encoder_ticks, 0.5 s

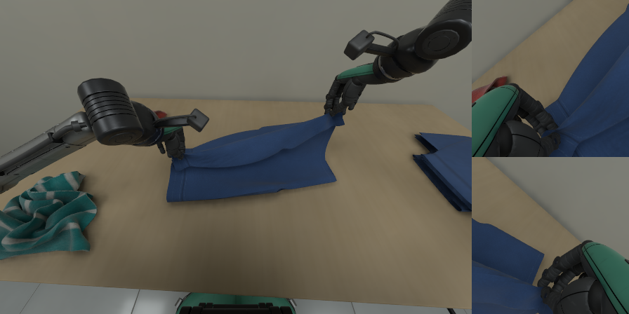R joints -46 110 72 115 78 -68 46, 551 -258 961, -1 1 -100, 100 4 -1, 0, tips 17 48 121, 25 57 126, 4 55 124, -12 50 122, -28 52 109. L joints 69 54 -51 135 46 -99 66, 465 147 887, -1 1 -100, -100 -4 0, 0, tips 16 -45 121, 18 -59 126, 4 -56 125, -13 -51 121, -28 -53 109. Torso joints 159. Base. Head 0 35. Camera 189 0 1196, 66 0 -75, 0 -100 0
1519,3305,2864,3352,2938,1280,2566,0,17,48,121,25,57,126,4,55,124,-12,50,122,-28,52,109,2829,2659,1465,3589,2571,927,2804,0,16,-45,121,18,-59,126,4,-56,125,-13,-51,121,-28,-53,109,159,0,0,2048,2048,2447

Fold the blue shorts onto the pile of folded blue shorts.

1492,3377,2785,3268,2908,1385,2581,0,20,72,107,19,36,116,4,47,121,-12,51,122,-28,52,109,2812,2652,1447,3557,2537,957,2795,0,20,-71,107,20,-38,117,5,-47,120,-13,-52,121,-28,-53,109,158,0,0,2048,2048,2447
